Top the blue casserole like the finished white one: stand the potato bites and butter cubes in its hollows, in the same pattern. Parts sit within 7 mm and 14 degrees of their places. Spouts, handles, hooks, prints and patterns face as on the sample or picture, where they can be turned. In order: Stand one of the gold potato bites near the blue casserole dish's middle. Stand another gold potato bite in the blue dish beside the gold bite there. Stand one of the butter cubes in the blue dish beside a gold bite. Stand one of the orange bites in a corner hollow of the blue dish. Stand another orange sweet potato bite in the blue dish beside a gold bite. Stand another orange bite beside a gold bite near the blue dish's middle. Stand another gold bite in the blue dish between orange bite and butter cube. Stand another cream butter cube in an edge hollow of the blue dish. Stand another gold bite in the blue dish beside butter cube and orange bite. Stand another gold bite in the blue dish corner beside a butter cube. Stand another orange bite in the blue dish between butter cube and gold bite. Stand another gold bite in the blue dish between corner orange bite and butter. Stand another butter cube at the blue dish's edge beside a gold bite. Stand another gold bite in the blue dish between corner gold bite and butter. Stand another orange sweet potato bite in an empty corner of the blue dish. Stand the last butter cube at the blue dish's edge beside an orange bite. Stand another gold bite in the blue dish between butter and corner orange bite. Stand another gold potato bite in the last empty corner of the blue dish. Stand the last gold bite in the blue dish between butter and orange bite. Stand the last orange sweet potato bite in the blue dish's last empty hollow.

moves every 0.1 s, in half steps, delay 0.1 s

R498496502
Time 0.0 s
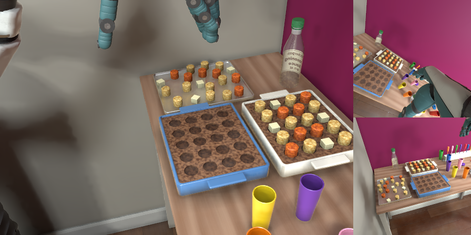C539 R490538338500600500599500514096t515488623i521606624m504606625r487607622l472604602e421553340

Rm500498500
Ri498500500m500481499r500489501l500498501
Ri496500500m500456485r500458494l502476507
Ri495500500m502445462r502437467l506446496
Rm502458456r503449447l507439468
Ri498500500m502482468r502476456l505461455
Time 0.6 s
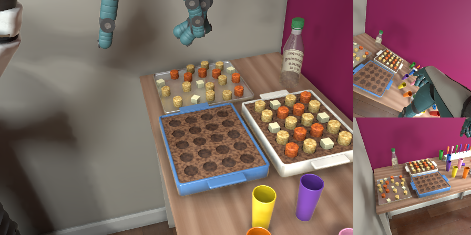C539 R490538338500600500599500514081t515488623i517606624m504562610r488563614l474578609e421553340

Rr501496479l501489465
Rm500499494l500501483
R496498501m500500496r500500498
R498498500r500501496l501500497
R503504497498496500500
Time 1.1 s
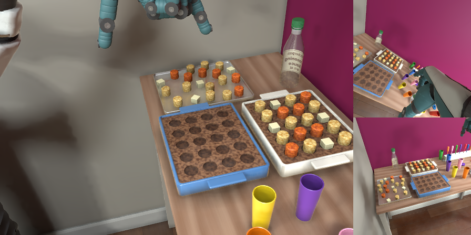C539 R490538338500600500599500514072t515488623i516605624m506544575r490540569l478539561e421553340

R514516489496488501500r500500498
R524532479494482501500r500500499
R532546469493476504500
R536556458493470504500
R538566449495466503500
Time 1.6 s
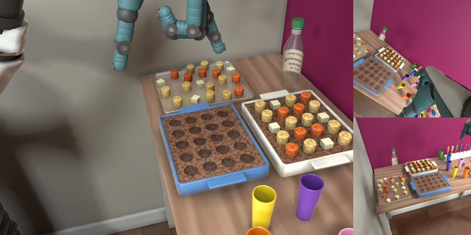C539 R495545333499600496597502525072t515488623i516605624m506544575r490540567l479539560e423556333

R537572441497464503500
R532578432497464503500
R525576427500464502500
R519574424504466501500
R510566424506470501500
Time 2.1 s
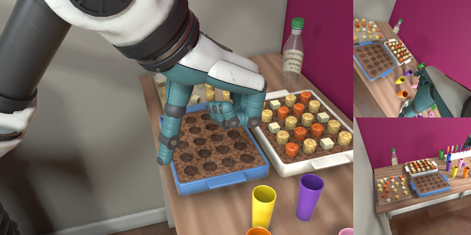C539 R505565317497600492584507555072t515488623i516605624m506544575r490540566l479539560e425562312

R505558427508474498500
R500546434508480498500
R496536444508484498500
R495524456505488497500
R495516468505492497500
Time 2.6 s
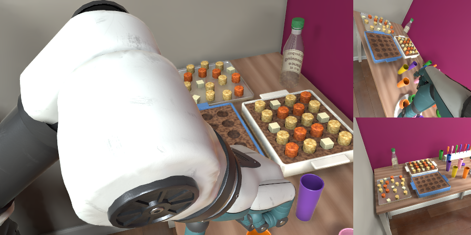C539 R506580299499600498570503572072t515488623i516605624m506544575r490540566l479539560e422565291

R497506484
hold
hold
hold
hold
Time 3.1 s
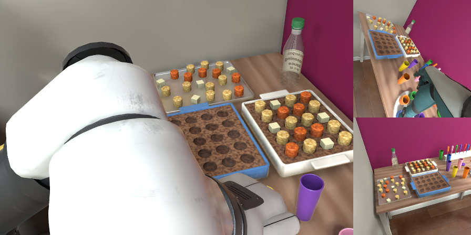C539 R506582294500600500567500574072t515488623i516605624m506544575r490540566l479539560e420565287

hold
R497492503
R495492503
hold
hold
hold
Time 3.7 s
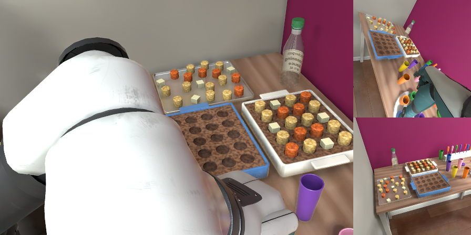C539 R506582295500600500567500574072t515488623i516605624m506544575r490540566l479539560e420565287

B500500502
B502500509
R498496502 B504499521
B507498533
B509498545
B511498555
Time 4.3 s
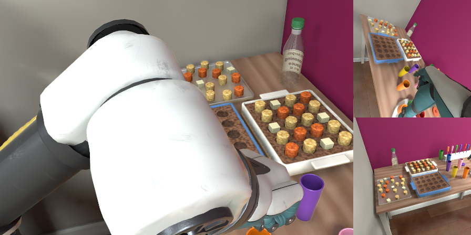C539 R510582304500600500563500578072t515488623i516605624m506544575r490540566l479539560e426565291

B513497563
B514497569
B515497574
B516497577
B516497578
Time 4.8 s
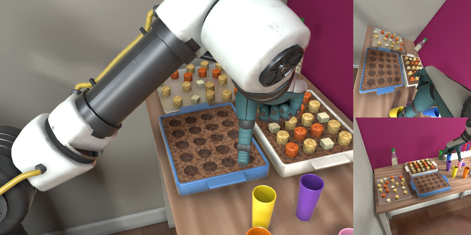C539 R523582346500600500542500591072t515488623i516605624m506544575r490540566l479539560e444565314

B515497576
B514497572
B513497565
B512498558
B510498549
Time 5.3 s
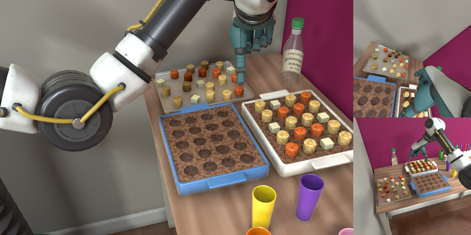C539 R525582397500600500516500599072t515488623i516605624m506544575r490540566l479539560e457565344

B508498538
B505499525
B502500513
hold
hold
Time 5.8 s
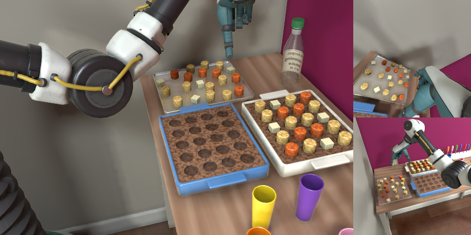C539 R521582420500600500504500600072t515488623i516605624m506544575r490540566l479539560e461566359

hold
hold
hold
hold
hold
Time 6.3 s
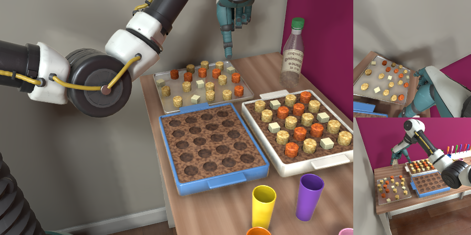C539 R521582420500600500504500600072t515488623i516605624m506544575r490540566l479539560e461565359

R499514496t500506502i500494502
R501534496t500512501i500489501
R501546496i500488501
R500546498t500511500i500489500
R498544498t500511500i500488500
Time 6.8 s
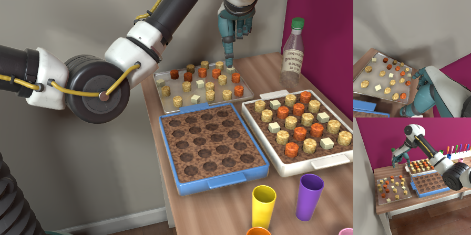C539 R522589419500600500504500600054t515499624i516593625m506544575r490540566l479539560e460567358

R498542498t500512500i500488500
R498544498t500512500i500489500
R498544498t500511500i500488500
R498544498t500510500i500495500
R498542498t500507500i500495500
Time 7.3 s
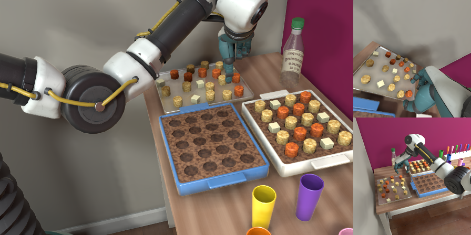C539 R522603419500600500504500600027t515518625i516574626m506544575r490540566l479539560e457572356

R498532500t500500499i500496499m500500499r500500499l500500499
R496522501t500504499i500490499m500500497r500500497l500500498
R496514499t500501500i500498500m501500500r500500499l500500499
R498510498t500506500i500496500m500500499r500500499
Rt500500501i499504500m500500502r500500502l500500501
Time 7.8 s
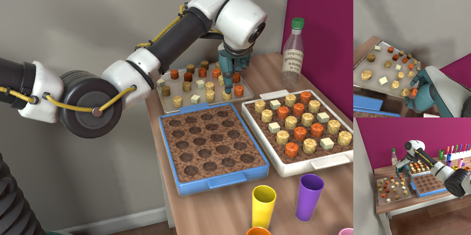C539 R522609419500600500504500600019t515522624i516569625m506544573r490540565l479539559e456573356

Rr500500501
Rt500498500
hold
hold
R496510501
R496522501
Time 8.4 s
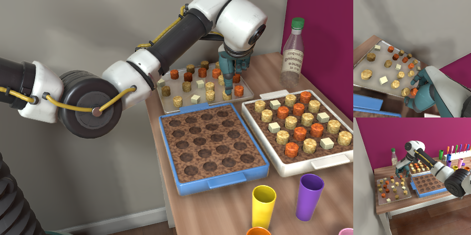C539 R522611419500600500504500600021t515522624i515572625m506544574r490540566l479539559e456573356

R496524501
R498516500t500506500i500495500
R498508500t500512500i501489500
R498504498
Rt500502500i500498500
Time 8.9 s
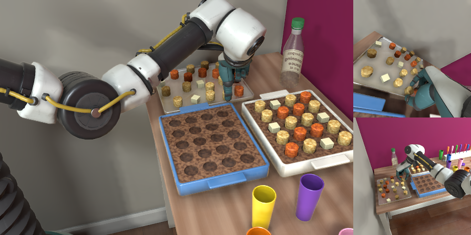C539 R522615419500600500504500600011t515529624i516565625m506544574r490540566l479539559e455574356

Rt500505498i500496498m500500498r500500499l500500499
Rt501509497i501491497m500500497r500500497l501500497
R498498500t501510497
Ri501490498m500500497r500500497
Rm500500497r500500497l501500498
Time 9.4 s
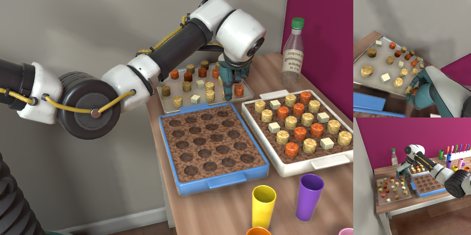C539 R522616419500600500504500600008t515531624i515564625m506544572r490540563l479539557e455574356

R496490501m500500497l501500498
R496480501m500500497r500500497l500500498
R495462497500498498500t501510497m500500497r500500497l500500498
R496444491500496498500
R489438468500488500500m500500497r500501498l500501498
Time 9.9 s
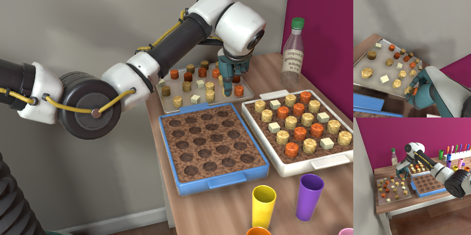C539 R522611419501600500503500600008t515531624i515564625m506544567r490540559l479539554e455574356

R481446432500478500500
R476464405500472500500t500509498i502490497m500500497r500501498
R473478391500470502500
R470488390500470502500m500501498r499501499l500501499
R470494388500470502500
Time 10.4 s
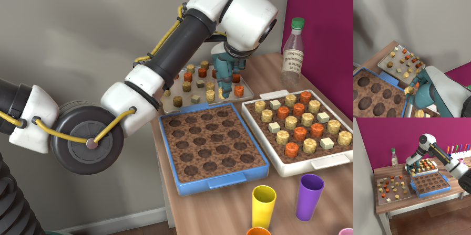C539 R517601399501600500482500598008t515531624i516563625m507544563r491541557l479540552e459575338

R472498400500472502500
R476502415500476502500i501491497r500502499l500501499
R481506441500482500500
R488508462498490500500
R493508479498494500500
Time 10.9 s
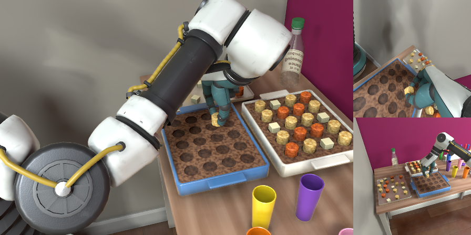C539 R511602378501600500462500593009t515531624i515563625m507545562r490543556l478542551e461570311

hold
hold
hold
R498510500500500502500
R498524500
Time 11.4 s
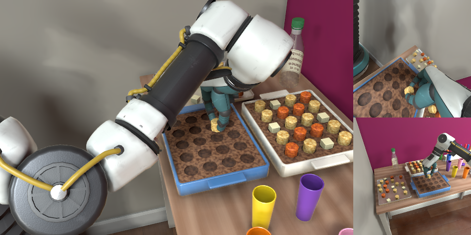C539 R511604376501600500461500592009t515531624i515564625m507545562r490543556l478542551e460570309

R498526500
R498520500
R498512500
R498506500
R498500500
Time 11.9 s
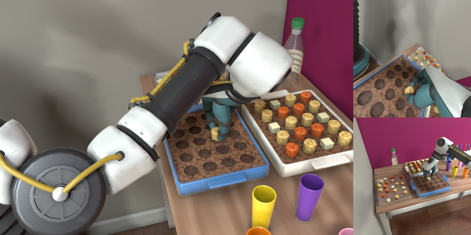C539 R511610376500600500461500592009t515531624i515564625m507545562r490543556l478542551e459572311

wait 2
R496498501t500505499i501495499
Rt500499500i500499500
R498494500t500498500i500502500
R498488498t500496500i500504500
R498476498
R497466503t500498500i500501500m500500501r500500501l500500501
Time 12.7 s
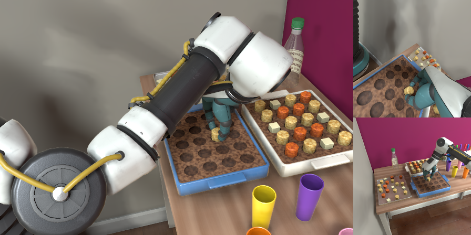C539 R511609376500600500461500592014t515527624i515566625m507545562r490543556l478542551e459572311

R491462526500498500500t500496500i500503500m500499505r500498504l500498504
R483468553t500496500i500503500m500498507r500499504l501497504
R476478579500496500500i500504500m500498508r500498506l501499503
R473488594m500500506l501498503
R471494602500496500500m500501504r500500504l501498503
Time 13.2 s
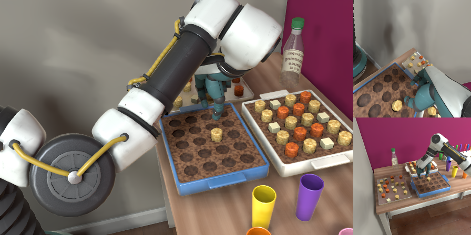C539 R508603388499600500459500591019t515523624i515571625m507543570r490541561l478540555e460574320

R469496605500496498500m500501503r500500502l501499503
R469498603500496498500r500500502
R471502602500496500500r500500502
R470508600500496500500r500500502l500500501
R471512596500496498500
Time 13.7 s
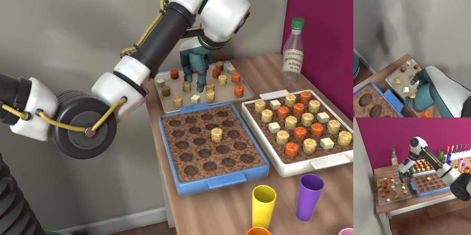C539 R500604418499600500456500590020t515522624i515572625m507544574r490541566l479539558e452577355

R474518581500496498500l500500501
R480520561
R489522535502498500500
R494518518
hold
